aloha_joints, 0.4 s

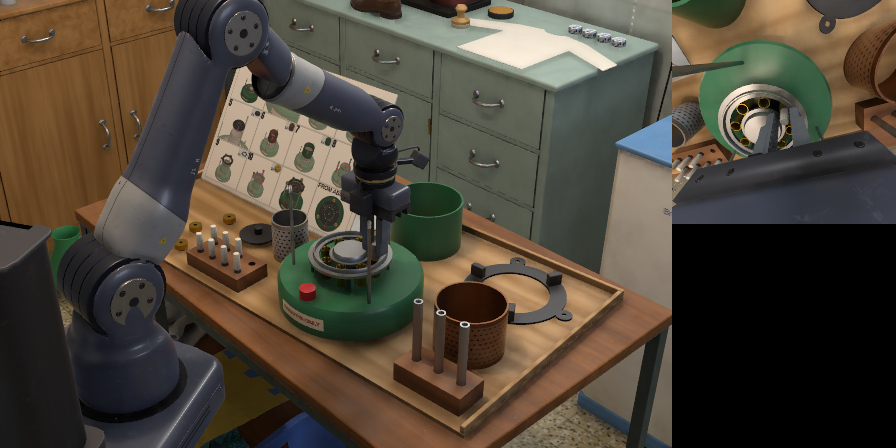R joints 32 38 86 0 56 -7, 455 -244 128, 0 0 -100, -42 -91 0, 20. Torso joints 505. Base. Camera -803 -616 946, 81 28 -51, 32 -95 -2
[0.553, 0.667, 1.498, -0.004, 0.976, -0.115, 0.18, 0.505, 0.000, 0.000, 0.000]

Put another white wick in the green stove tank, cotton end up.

[0.552, 0.649, 1.489, -0.003, 1.003, -0.114, 0.18, 0.505, 0.000, 0.000, 0.000]
